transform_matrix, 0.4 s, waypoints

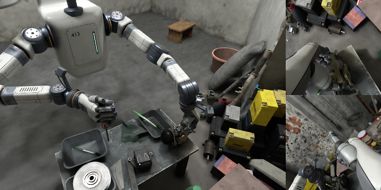R 486 -33 512, 31 95 -6, 95 -31 -4, 0, tips 65 95 80, 22 46 73, 5 45 75, -12 43 75, -30 54 78. L 576 198 286, 1 -47 -88, 1 -88 47, 62, tips 15 -4 125, 21 -75 126, 4 -87 125, -13 -79 122, -28 -78 109. Camera 901 -217 916, -64 42 -64, 56 83 -2
right matrix: 0.052 0.950 0.309 0.486 0.043 -0.311 0.949 -0.033 0.998 -0.037 -0.057 0.512; gripper: 0.000; thumb: 0.065 0.095 0.080; index: 0.022 0.046 0.073; middle: 0.005 0.045 0.075; ring: -0.012 0.043 0.075; little: -0.030 0.054 0.078
left matrix: 1.000 0.006 0.009 0.576 0.009 -0.881 -0.474 0.198 0.005 0.474 -0.881 0.286; gripper: 0.062; thumb: 0.015 -0.004 0.125; index: 0.021 -0.075 0.126; middle: 0.004 -0.087 0.125; ring: -0.013 -0.079 0.122; little: -0.028 -0.078 0.109

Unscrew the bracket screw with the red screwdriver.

right matrix: 0.042 0.954 0.297 0.486 0.044 -0.299 0.953 -0.033 0.998 -0.027 -0.054 0.512; thumb: 0.064 0.096 0.080; index: 0.022 0.047 0.071; middle: 0.005 0.046 0.072; ring: -0.012 0.043 0.073
left matrix: 1.000 0.027 0.006 0.576 0.027 -0.918 -0.395 0.191 -0.005 0.395 -0.918 0.288; gripper: 0.048; thumb: 0.015 -0.033 0.122; index: 0.020 -0.056 0.121; middle: 0.004 -0.080 0.124; ring: -0.012 -0.073 0.122
